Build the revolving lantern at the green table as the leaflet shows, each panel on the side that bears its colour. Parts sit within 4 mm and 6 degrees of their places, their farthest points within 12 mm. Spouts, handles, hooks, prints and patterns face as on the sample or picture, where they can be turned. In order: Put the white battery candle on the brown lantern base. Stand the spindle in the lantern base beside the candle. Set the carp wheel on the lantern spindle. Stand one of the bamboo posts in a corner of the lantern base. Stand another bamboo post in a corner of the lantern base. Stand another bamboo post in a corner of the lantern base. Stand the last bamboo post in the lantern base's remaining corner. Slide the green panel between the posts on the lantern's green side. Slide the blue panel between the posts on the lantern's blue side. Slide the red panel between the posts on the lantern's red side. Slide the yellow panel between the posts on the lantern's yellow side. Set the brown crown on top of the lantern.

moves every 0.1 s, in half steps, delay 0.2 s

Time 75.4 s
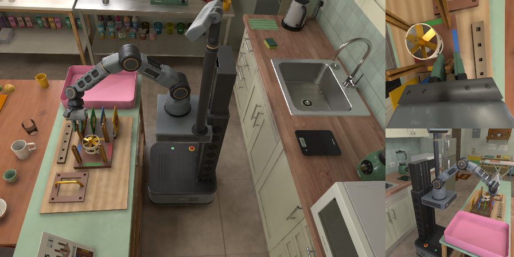C551 R378792481506580440400500490019e445708527

hold
hold
hold
hold
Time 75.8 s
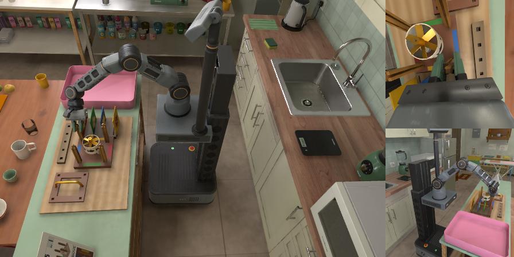C551 R378792481505580440400500490019e445708527

hold
hold
hold
R502482501
R502460501500500500494
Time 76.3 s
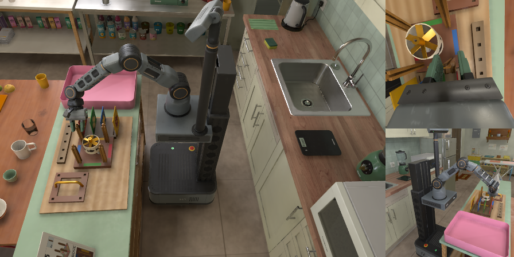C551 R378791481505580440400499490034e445708527

R499436502
R503428510
R518446539
R533476570499500502500
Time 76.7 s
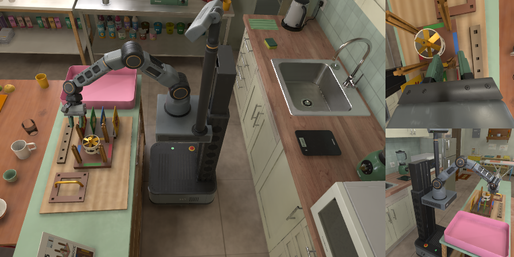C551 R379779482505580441400499490034e450703528

R540502588
R539520585
R529540560
R516552532
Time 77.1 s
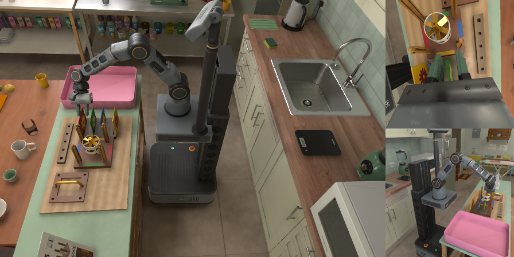C551 R387778499504580440400498491028e456696536

R505542510500500500500
R501524503
R502510501
R500504500
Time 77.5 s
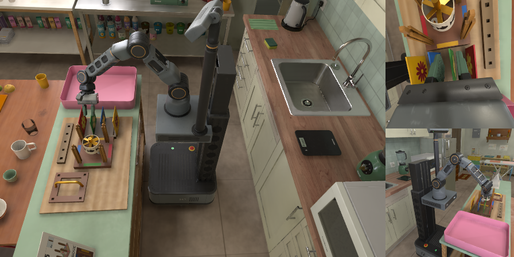C551 R389786503504580440400498491028e454698537

hold
hold
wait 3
R499518502
R501534503500500500486
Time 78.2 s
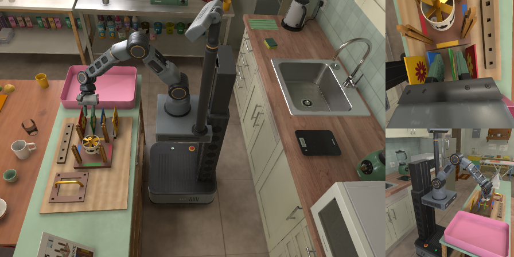C551 R389787503504580440400498491028e454698537

R502538501
R500530500
R500518500
hold
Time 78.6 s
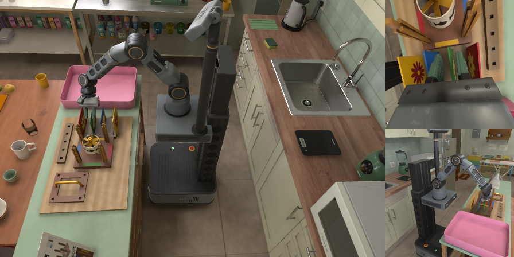C551 R389793503504580440400498491018e451701537

hold
R500500500500500500486
hold
hold
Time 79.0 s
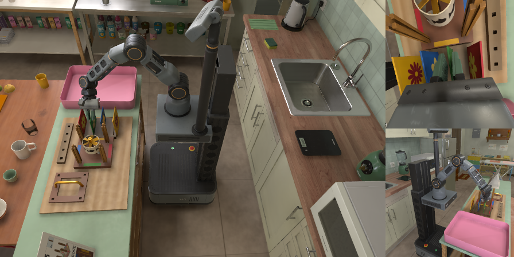C551 R389795503504580440400498491014e450701537

hold
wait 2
R500480500
R500458500
R500438500
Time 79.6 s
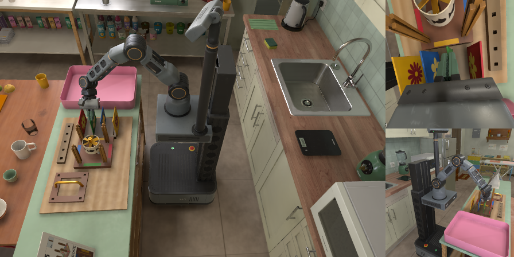C551 R389795503504580440400498491003e450701537

R500426500
R498416499499500504500
R498414499497504507500
R496430500494514511500
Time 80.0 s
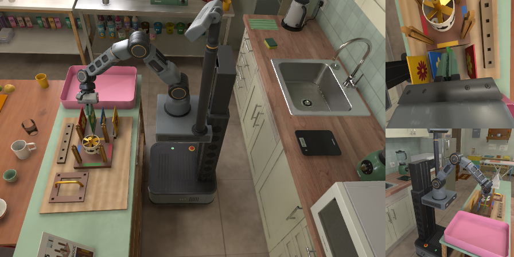C551 R389780503504580440400498491003e459694537

R494450500492522514500
R494462500492526516500
R494466498490526515500
R494466500490526515500
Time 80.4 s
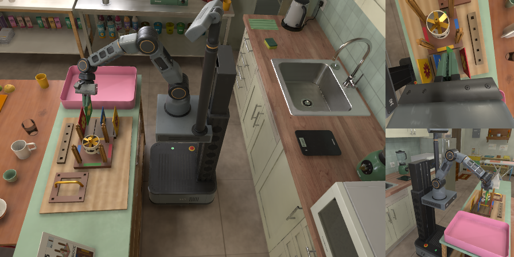C551 R388766503489577437401488503003e469689538

R494466500492528516500
R496464500492528516500
R496462499492528516500
R494462498492528514500
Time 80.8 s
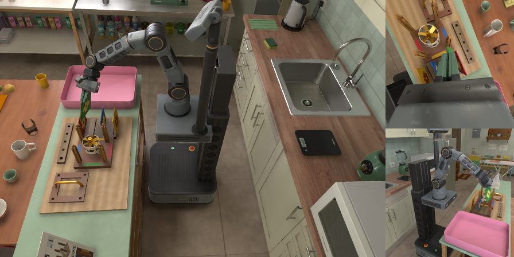C551 R387759503466569436406477525003e479685539

R495462496491526514500
R495460490491526514500
R496460482491528514500
R498462471489528511500
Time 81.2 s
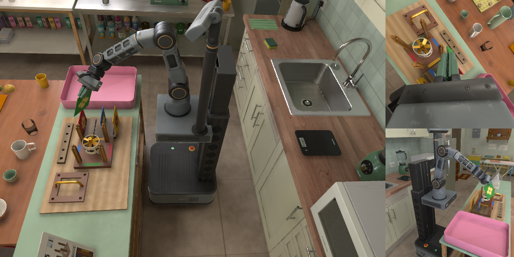C551 R385750502446560441416470545003e488682538

R499468463488528508500
R499476452489530507500
R501486445489530500500
R505494442489530496500
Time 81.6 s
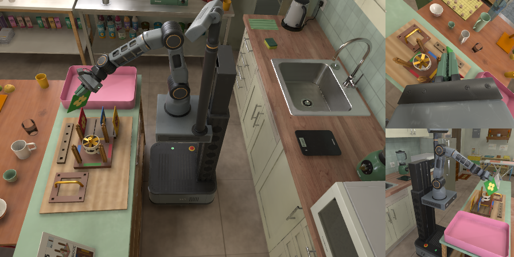C551 R385742496430551450431468565003e494682538

R504498444490530492500
R504500444493528491500
R501500445492528486500
R503502448493528485500
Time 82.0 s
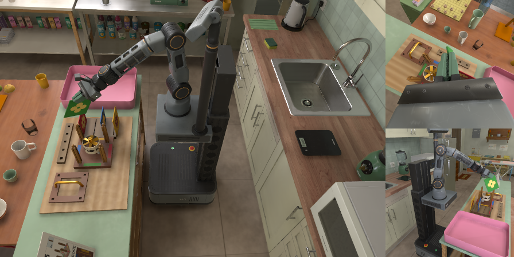C551 R386741485422550462445475580003e493682536

R506504451494526483500
R506502451494524483500
R505502453493524480500
R504504455493524480500
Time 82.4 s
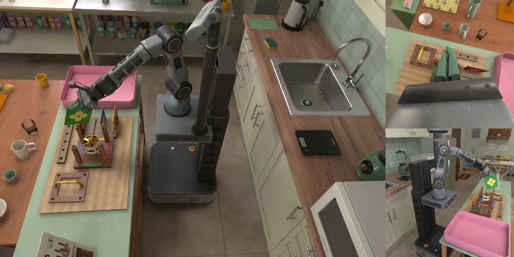C551 R386742472422559478463486592003e488683528

R505504457493524480500
R505504457493522478500
R507506458494520476500
R507518464496514477500
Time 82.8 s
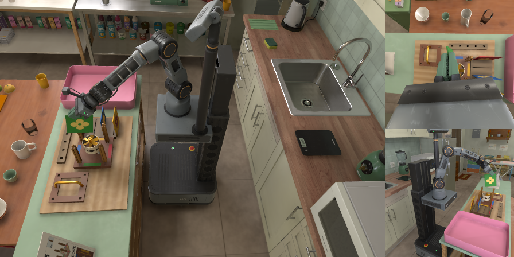C551 R388742462429570488480496598003e482686521

R504530472498510482500
R502528484
R500518496501502498500
R501508503501500498500
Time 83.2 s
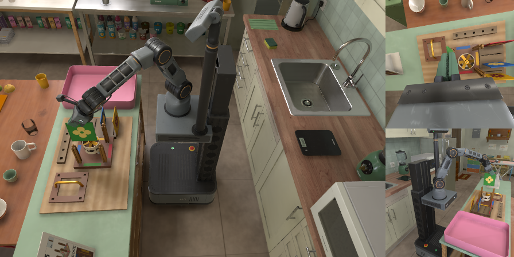C551 R389747454440579493490500599003e477690515

hold
hold
R500500500
hold
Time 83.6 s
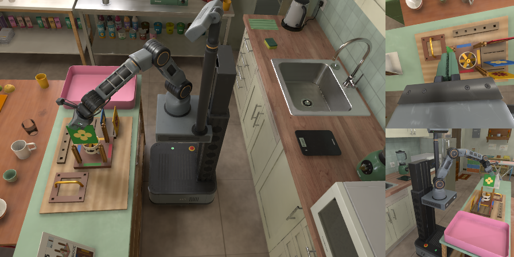C551 R389749454440580494490500599003e477690514

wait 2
R498502499500500500509
R498506499
R498512499
R499518502
R499522502500500500509
R500522500
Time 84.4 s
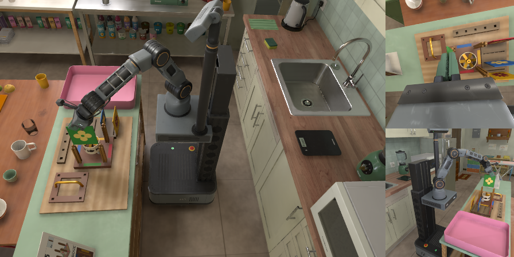C551 R389750454440580494490500599003e476690514

R500522500
R502520501
R502512501500500500509
hold
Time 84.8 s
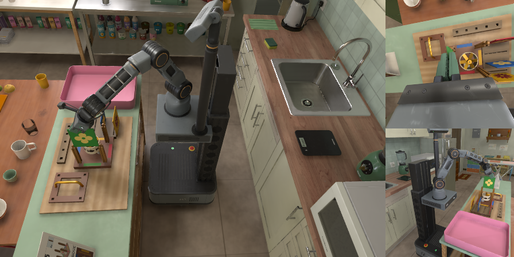C551 R388755454440580494490500599003e475691513

hold
hold
R500520500
R500542500
R500562500
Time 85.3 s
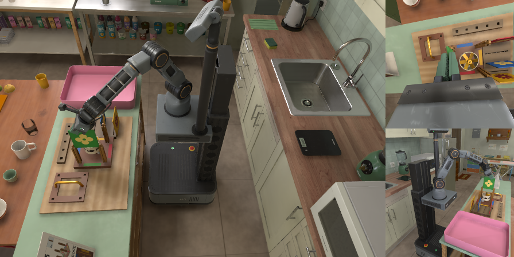C551 R389757454440580494490500599004e475691513

R500572500
R499578502
R500576500
R502572501
